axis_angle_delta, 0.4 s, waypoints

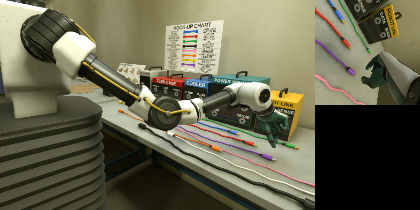R 651 -504 77, 7 -41 -91, 99 16 1, 13, tips 15 27 125, 15 66 125, 6 44 74, -10 40 66, -21 39 60. Base. Camera -60 -702 377, 60 75 -28, 79 -62 3

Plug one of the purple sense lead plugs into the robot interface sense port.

position: -0.4 2.2 -5.8; rotation: -0.99 -0.13 -0.04 23.5; gripper: 1.2; thumb: 0.0 0.0 0.0; index: -0.1 0.0 0.0; middle: 0.0 0.0 0.0; ring: 0.0 0.0 0.0; little: 0.0 0.0 0.0
